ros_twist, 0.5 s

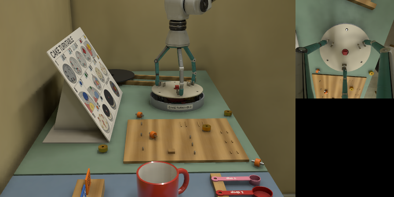R 357 -507 65, 0 1 -100, -69 73 0, 141, tips 0 -75 200, 67 39 200, -66 40 200. Base. Camera 910 558 459, -36 -87 -35, -92 38 -1

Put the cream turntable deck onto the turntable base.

twist: {linear: {x: 0.001, y: 0.002, z: -0.016}, angular: {x: 0.00, y: 0.00, z: 0.00}}
gripper: {position: 0.126}
thumb: {thumb_x: 0.000, thumb_y: 0.000, thumb_z: 0.000}
index: {index_x: 0.000, index_y: 0.000, index_z: 0.000}
middle: {middle_x: 0.000, middle_y: 0.000, middle_z: 0.000}
cmd_vel: {linear: {x: 0.000, y: 0.000}, angular: {z: 0.000}}
